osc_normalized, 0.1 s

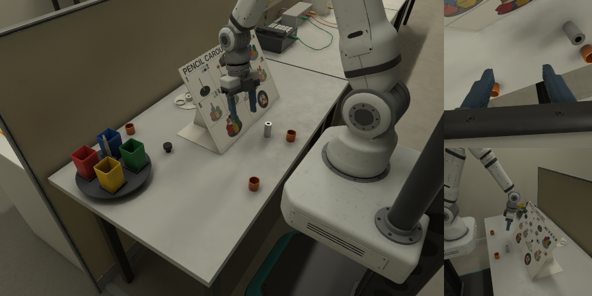R 408 -22 142, -24 9 -97, -35 -94 0, 63. Base. Camera -9 670 703, 44 -61 -66, -81 -58 -1

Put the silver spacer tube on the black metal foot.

[-0.050, -0.125, -0.039, 0.000, -0.006, 0.083, -0.15, 0.000, 0.000, 0.000]
